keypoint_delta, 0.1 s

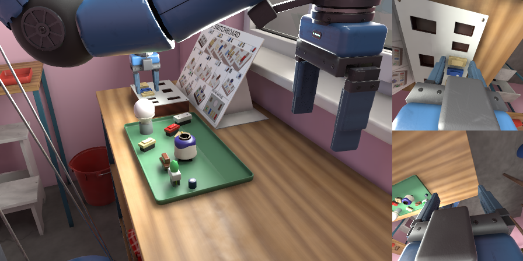R 157 178 361, 0 100 0, 17 0 -99, 94. L -181 387 1065, 0 100 0, -93 0 -37, 56. Base. Camera 457, -1 46 89, 100 2 0

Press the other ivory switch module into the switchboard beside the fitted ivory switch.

R500500500 L503479475497501495504501504 B500500500
